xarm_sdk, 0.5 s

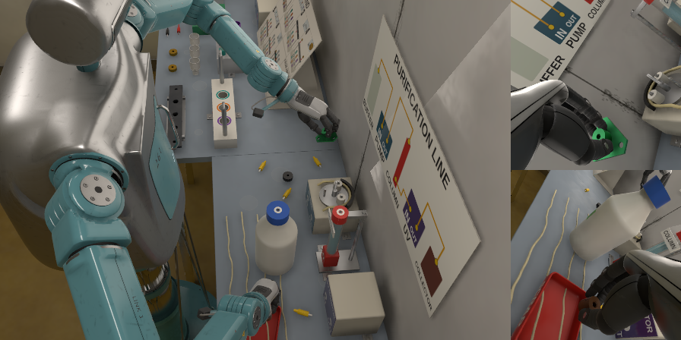R 319 -241 81, 13 -6 -99, 47 88 0, 15, tips 16 30 124, 21 61 125, 4 60 125. L 514 204 187, 45 -3 -89, -73 57 -39, 14, tips 15 -30 124, 21 -58 125, 4 -60 125. Base. Camera 252 -710 1146, 6 64 -77, 100 -8 1
right.set_servo_cartesian([319.5, -240.6, 81.0, 179.8, 8.1, 151.7])
right.set_gripper_position(130)
right.move_thumb(15.7, 30.5, 124.0)
right.move_index(21.2, 60.5, 124.8)
right.move_middle(4.2, 59.7, 125.4)
left.set_servo_cartesian([514.4, 203.5, 186.8, -156.4, 13.3, -122.2])
left.set_gripper_position(124)
left.move_thumb(14.9, -30.0, 124.1)
left.move_index(20.9, -57.8, 125.1)
left.move_middle(3.9, -60.3, 125.0)
base.move(0.0, 0.0, 0.0)

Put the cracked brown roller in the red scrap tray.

right.set_servo_cartesian([303.7, -250.0, 53.4, 180.3, 8.3, 150.3])
right.set_gripper_position(1)
right.move_thumb(15.7, 38.0, 122.0)
right.move_index(20.9, 56.6, 123.5)
right.move_middle(4.4, 55.8, 123.7)
left.set_servo_cartesian([514.5, 203.6, 186.8, -156.5, 13.3, -122.2])
left.set_gripper_position(2)
left.move_thumb(15.5, -36.4, 122.7)
left.move_index(20.5, -52.9, 123.4)
left.move_middle(4.1, -58.6, 124.9)
